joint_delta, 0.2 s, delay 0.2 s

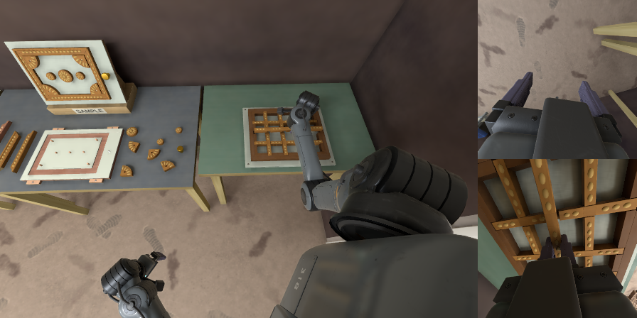R joints 1 10 51 93 38 -97 58, 258 -645 875, 5 -9 -99, -56 82 -11, 16. L joints 1 0 -12 95 2 -96 10, 431 168 827, 0 0 -100, 0 -100 0, 94. Torso joints 525. Base. Head -58 64. Camera 193 -52 1637, 24 -37 -90, -84 -54 0

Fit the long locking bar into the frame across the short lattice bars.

R503504500487498497501484 B500500500
